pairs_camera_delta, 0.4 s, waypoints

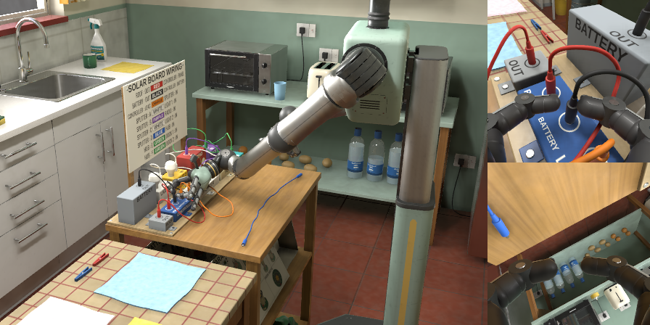R 163 -45 2363, -2 53 85, -78 -54 32, 20, tips 0 -19 129, 23 103 129, 0 19 130, -23 95 135. L -240 111 2039, -76 52 -38, -58 -29 76, 15, tips 0 17 129, 23 -103 129, 0 -15 131, -23 -101 131. Base. Camera 947, 1 -93 -37

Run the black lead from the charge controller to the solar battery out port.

R: thumb thumb_x=+0 thumb_y=+0 thumb_z=+0 index index_x=+0 index_y=+0 index_z=+0 middle middle_x=+0 middle_y=+1 middle_z=+0 ring ring_x=+0 ring_y=+5 ring_z=-4 | L: position x=-4 y=+1 z=-1 rotation rx=-0.1 ry=+0.0 rz=+0.0 grip=-1 thumb thumb_x=+0 thumb_y=+0 thumb_z=-1 index index_x=+0 index_y=+0 index_z=+0 middle middle_x=+0 middle_y=+0 middle_z=+0 ring ring_x=+0 ring_y=-2 ring_z=-2 | base forward=+0 left=+0 turn_left=+0.0
